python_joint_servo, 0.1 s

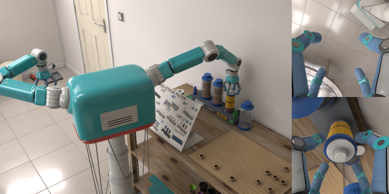R joints 63 119 -127 66 -34 54 -99, 70 -813 185, 0 -1 -100, -86 -51 0, 65, tips 0 -39 123, 40 0 123, 0 39 123, -39 0 123. L joints 76 79 -53 125 -73 98 -31, 355 294 346, 0 0 -100, -9 -100 0, 80, tips 0 46 123, 47 0 123, 0 -47 123, -46 0 123. Torso joints 581. Base. Camera -1408 338 1259, 80 -30 -52, -38 -92 -5
right.servo_j([1.098, 2.085, -2.223, 1.149, -0.588, 0.945, -1.733])
right.gripper.move(0.065)
right.move_thumb(0.000, -0.039, 0.123)
right.move_index(0.040, 0.000, 0.123)
right.move_middle(0.000, 0.039, 0.123)
right.move_ring(-0.039, 0.000, 0.123)
left.servo_j([1.327, 1.386, -0.925, 2.175, -1.281, 1.715, -0.537])
left.gripper.move(0.080)
left.move_thumb(0.000, 0.046, 0.123)
left.move_index(0.047, 0.000, 0.123)
left.move_middle(0.000, -0.047, 0.123)
left.move_ring(-0.046, 0.000, 0.123)
torso.move(0.581)
base.move(0.000, 0.000, 0.000)

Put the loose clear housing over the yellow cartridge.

right.servo_j([1.073, 2.150, -2.162, 1.159, -0.628, 0.996, -1.656])
right.gripper.move(0.052)
right.move_thumb(0.000, -0.034, 0.123)
right.move_index(0.033, 0.000, 0.122)
right.move_middle(0.000, 0.033, 0.123)
right.move_ring(-0.033, 0.000, 0.122)
left.servo_j([1.327, 1.386, -0.925, 2.175, -1.281, 1.715, -0.536])
